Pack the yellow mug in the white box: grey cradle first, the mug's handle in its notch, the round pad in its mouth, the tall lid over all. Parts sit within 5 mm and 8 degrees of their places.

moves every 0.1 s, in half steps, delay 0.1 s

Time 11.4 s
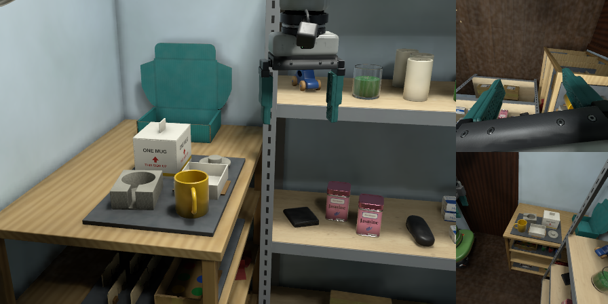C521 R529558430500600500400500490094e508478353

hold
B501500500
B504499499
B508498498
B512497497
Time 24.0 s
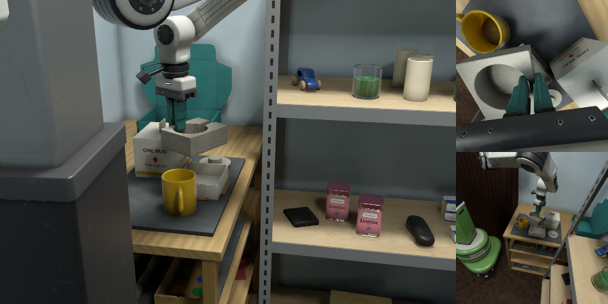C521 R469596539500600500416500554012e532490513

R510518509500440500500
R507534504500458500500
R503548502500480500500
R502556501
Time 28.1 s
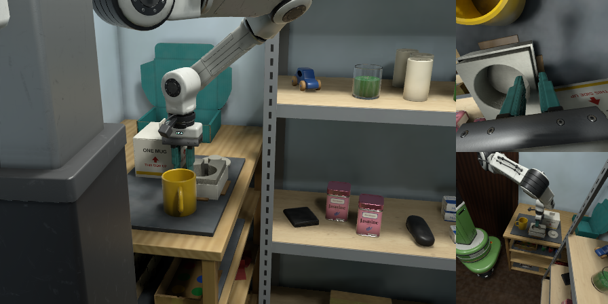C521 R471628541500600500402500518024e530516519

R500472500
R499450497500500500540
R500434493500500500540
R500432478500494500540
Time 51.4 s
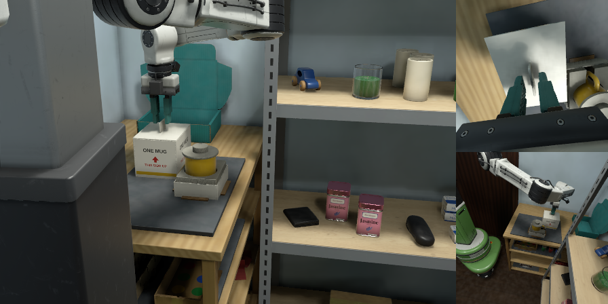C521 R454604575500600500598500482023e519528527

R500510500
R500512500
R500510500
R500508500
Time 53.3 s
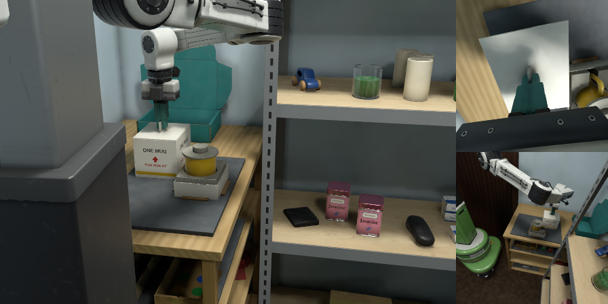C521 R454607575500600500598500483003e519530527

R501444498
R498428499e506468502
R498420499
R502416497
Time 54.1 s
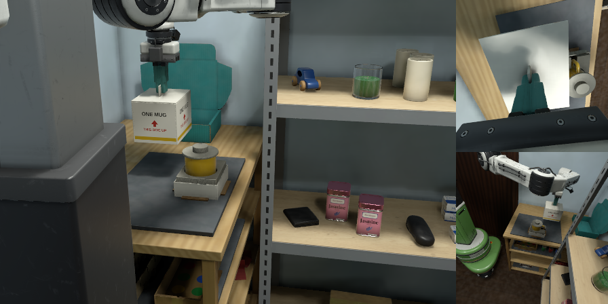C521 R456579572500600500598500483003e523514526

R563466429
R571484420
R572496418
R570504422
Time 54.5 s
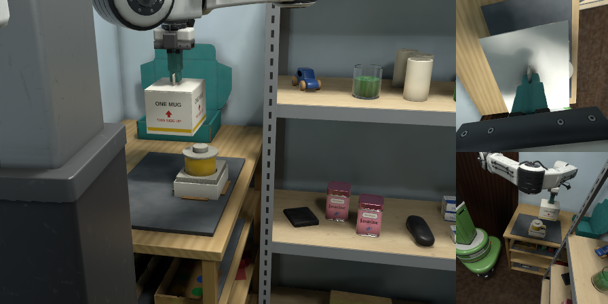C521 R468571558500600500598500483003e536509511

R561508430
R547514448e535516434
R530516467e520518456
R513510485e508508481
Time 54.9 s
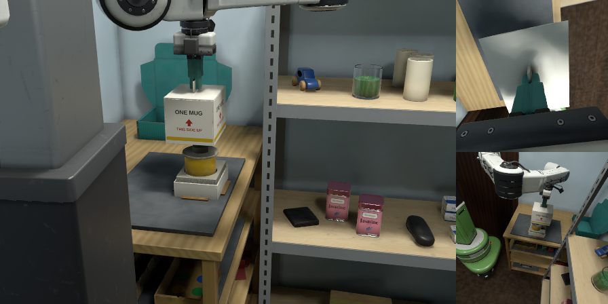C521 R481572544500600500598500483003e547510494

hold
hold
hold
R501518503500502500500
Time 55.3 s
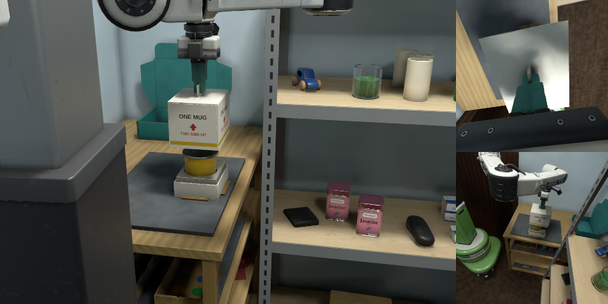C521 R483574542500600500598500483003e548511491

R502536504
R501550503
R500556500
R500560500
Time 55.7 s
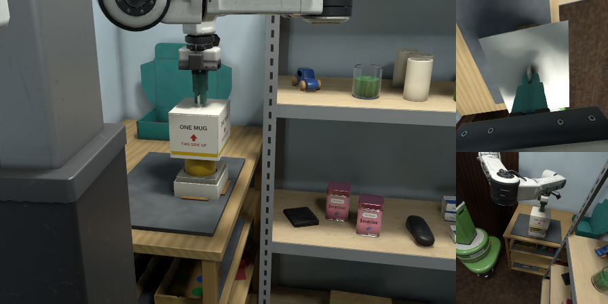C521 R483582542500600500598500482003e548515491

R500558500
R500550500
R500540500
R500522500
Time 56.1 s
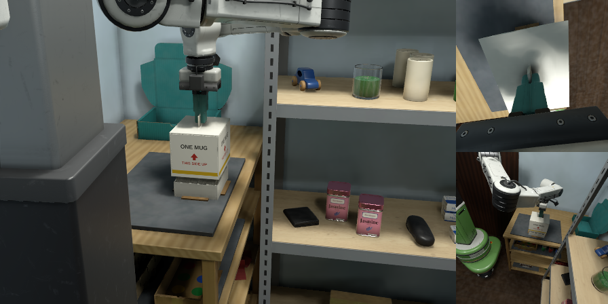C521 R483594542500600500598500482003e547522492

hold
R501498498
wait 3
R500500500
R498504499
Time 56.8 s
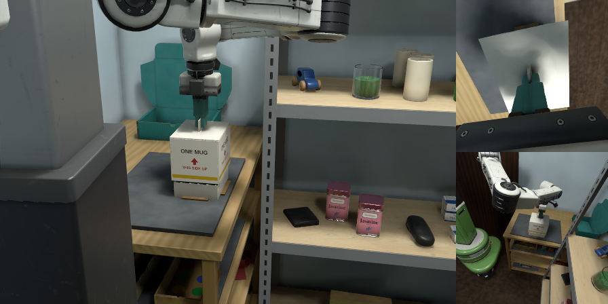C521 R483596542500600500598500482003e547524491

R498508499
R500510500
R500510500
R498510499
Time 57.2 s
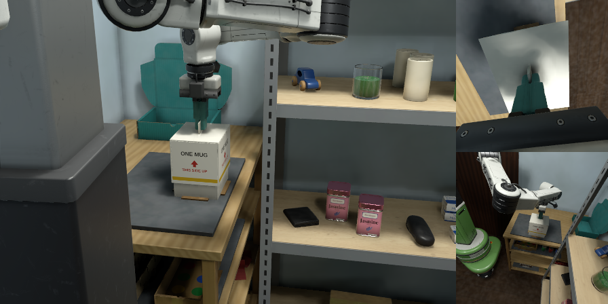C521 R483598542500600500598500482003e547525492

R498510499
R500510500
R500510500
R500510500
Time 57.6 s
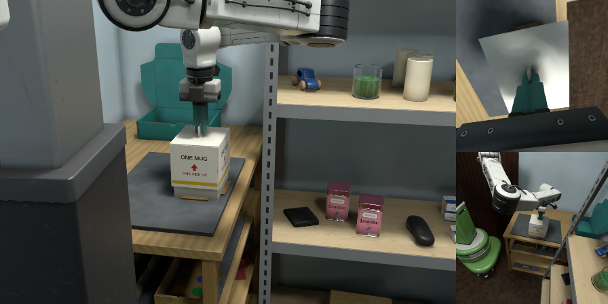C521 R483600542500600500598500482003e546526492

R500510500
R500512500
R500512500
R500510500
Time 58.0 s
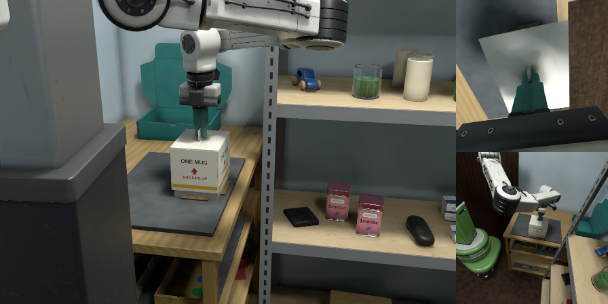C521 R483603542500600500598500482003e546528492

R500510500
R500510500
hold
hold
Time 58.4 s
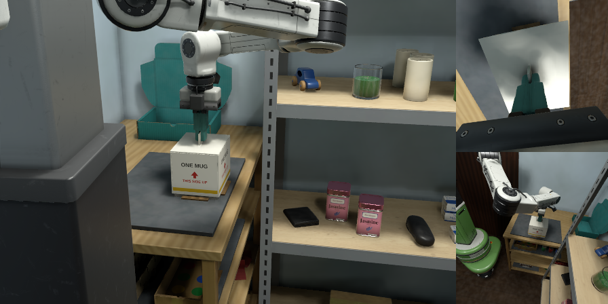C521 R483605542500600500598500482003e546529492

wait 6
R500500500500500500529
hold
hold
hold
hold
hold
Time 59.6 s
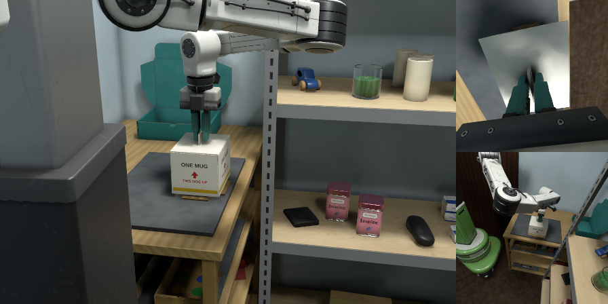C521 R483605542500600500598500482018e546529492

hold
hold
R500486500
R500462500
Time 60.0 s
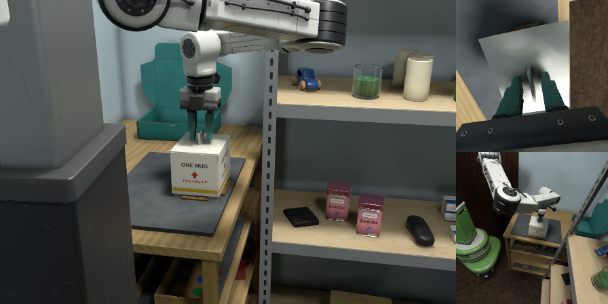C521 R483605542500600500598500482032e546529492

R501436498
R501416498
R498414499
R500430500
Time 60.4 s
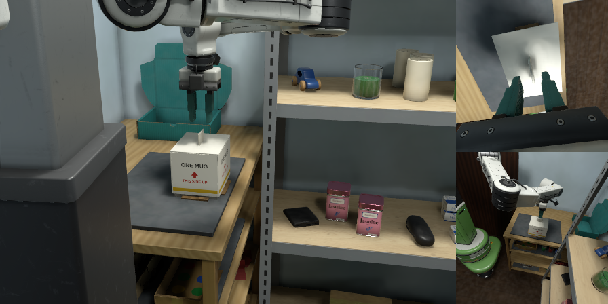C521 R483590542500600500598500482032e547521492

R500456500
hold
hold
R500500500502500501500
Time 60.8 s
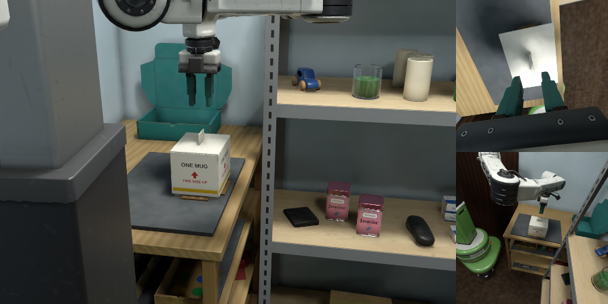C521 R483582542500600500598500482032e548515491

hold
hold
hold
hold
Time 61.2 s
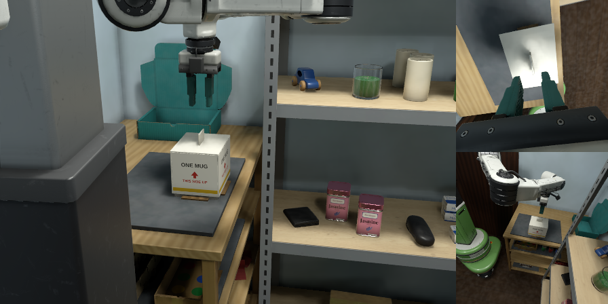C521 R483582542499600501598501482032e548515491

hold
hold
hold
hold
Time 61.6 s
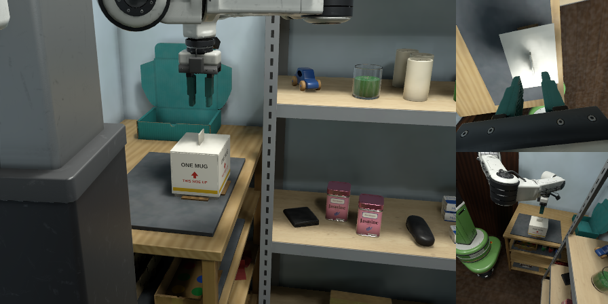C521 R483582542499600500598501482032e548515491

hold
hold
hold
hold
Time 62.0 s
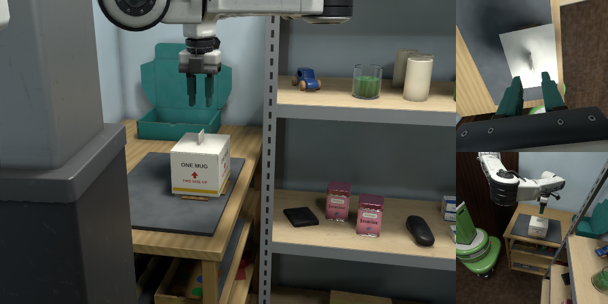C521 R483582542499600500598501482032e548515491

done
